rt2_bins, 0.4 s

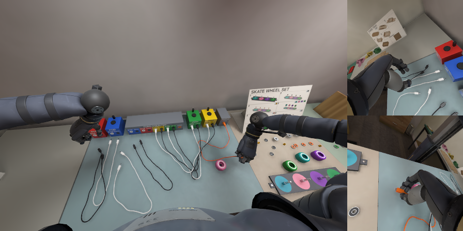R 303 -398 69, -2 -2 -100, -84 54 0, 5, tips 14 35 124, 23 56 126, 6 55 125, -10 41 58, -21 41 52. L 420 299 244, 5 1 -100, 17 -99 0, 24, tips 15 -27 124, 23 -66 125, 6 -67 125, -10 -40 66, -21 -39 60. Base. Head -7 50. Camera 126 -10 680, 64 -8 -77, -12 -99 0

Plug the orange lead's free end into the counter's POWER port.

0 161 159 156 133 125 196 255 128 128 128 128 128 128 128 128 128 127 129 127 128 129 127 128 128 128 128 128 128 190 128 128 128 128 128 128 128 128 128 128 128 128 128 128 128 128 128 128 128 128
